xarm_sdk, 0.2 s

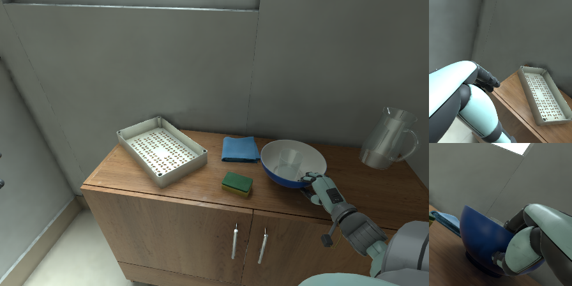R 358 -569 53, 71 -25 -66, 62 -22 76, 0, tips 17 42 122, 22 57 124, 4 55 123, -12 56 122. L 558 93 330, 1 -76 -65, -97 -16 17, 96, tips 15 12 123, 21 -106 124, 4 -106 125, -13 -107 122. Camera 120 -51 591, 66 -47 -59, -58 -82 1
right.set_servo_cartesian([358.1, -569.0, 53.1, 130.9, -0.2, 70.7])
right.set_gripper_position(0)
right.move_thumb(17.3, 41.8, 121.5)
right.move_index(22.1, 56.7, 123.5)
right.move_middle(3.8, 54.8, 122.7)
right.move_ring(-12.2, 56.5, 121.8)
left.set_servo_cartesian([557.7, 92.8, 330.4, 164.9, -47.7, -69.5])
left.set_gripper_position(850)
left.move_thumb(15.0, 12.0, 123.1)
left.move_index(21.1, -105.6, 124.2)
left.move_middle(4.0, -106.2, 125.3)
left.move_ring(-12.6, -106.9, 121.5)

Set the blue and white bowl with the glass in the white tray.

right.set_servo_cartesian([359.0, -567.7, 75.5, 128.3, 0.1, 70.8])
right.move_thumb(18.5, 66.2, 108.9)
right.move_index(20.2, 42.1, 117.7)
right.move_middle(4.1, 50.7, 120.7)
right.move_ring(-11.8, 52.6, 120.3)
left.set_servo_cartesian([557.4, 93.1, 330.6, 165.0, -47.8, -69.6])
